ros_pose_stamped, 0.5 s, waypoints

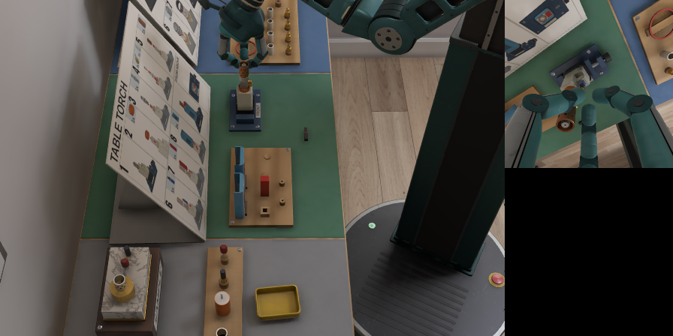R 140 -492 145, -4 -1 -100, -84 54 3, 12, tips 0 -14 152, 12 7 152, -12 7 152. Base. Camera 1082 65 1209, -52 -30 -80, -48 88 -1
pose: {position: {x: 0.1402, y: -0.4921, z: 0.1451}, orientation: {x: 0.482, y: -0.876, z: -0.004, w: 0.019}}
gripper: {position: 0.0116}
thumb: {thumb_x: 0.0000, thumb_y: -0.0142, thumb_z: 0.1525}
index: {index_x: 0.0119, index_y: 0.0069, index_z: 0.1523}
middle: {middle_x: -0.0125, middle_y: 0.0072, middle_z: 0.1524}
base: {forward: 0.0000, left: 0.0000, turn_left: 0.000}

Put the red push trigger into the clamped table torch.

pose: {position: {x: 0.1585, y: -0.4753, z: 0.1809}, orientation: {x: 0.485, y: -0.874, z: 0.012, w: 0.021}}
gripper: {position: 0.0321}
thumb: {thumb_x: 0.0000, thumb_y: -0.0245, thumb_z: 0.1525}
index: {index_x: 0.0212, index_y: 0.0120, index_z: 0.1523}
middle: {middle_x: -0.0214, middle_y: 0.0121, middle_z: 0.1524}
base: {forward: 0.0002, left: 0.0000, turn_left: 0.000}
